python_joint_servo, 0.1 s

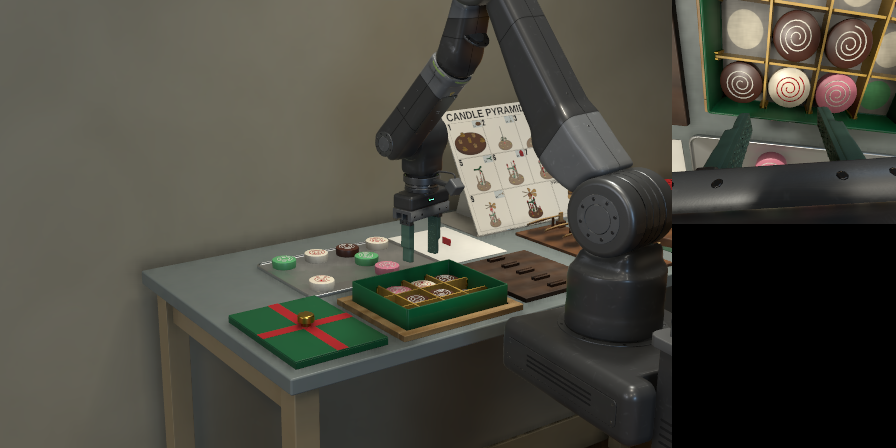R joints -15 46 93 0 42 -4, 535 63 84, 0 0 -100, -33 94 0, 62. Torso joints 536. Base. Camera -1036 982 685, 87 -41 -29, -43 -90 -1
arm.servo_j([-0.268, 0.802, 1.618, -0.002, 0.726, -0.070])
arm.gripper.move(0.062)
torso.move(0.536)
base.move(0.000, 0.000, 0.000)

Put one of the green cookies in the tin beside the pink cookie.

arm.servo_j([-0.249, 0.878, 1.438, -0.003, 0.825, -0.255])
